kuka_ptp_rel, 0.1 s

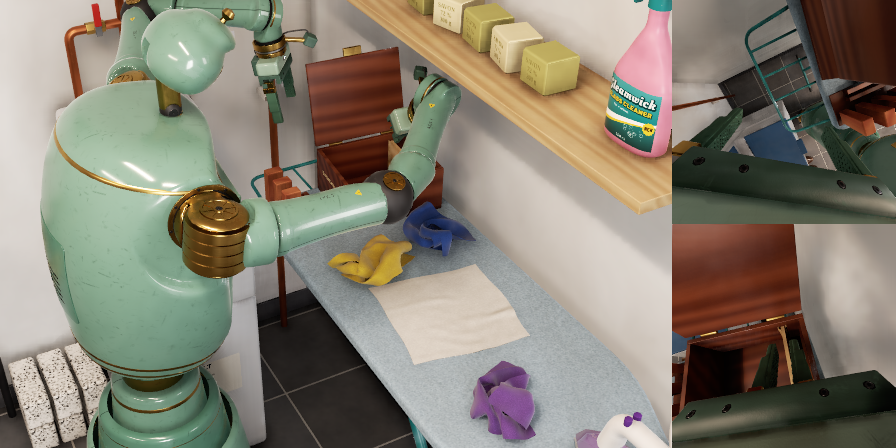R joints 93 -1 -68 52 -107 82 -64, 610 125 1003, 2 66 -75, 100 -4 0, 17. L joints 130 75 -104 125 136 -106 50, 418 310 1031, 14 -10 -98, -57 -82 0, 110. Torso joints 264. Base. Camera -237 -1411 2016, 33 74 -58, 91 -42 -1

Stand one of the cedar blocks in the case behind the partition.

R: PTP_REL {A1 -0.17, A2 1.08, A3 -0.12, A4 2.62, A5 -0.37, A6 -0.03, A7 1.37}
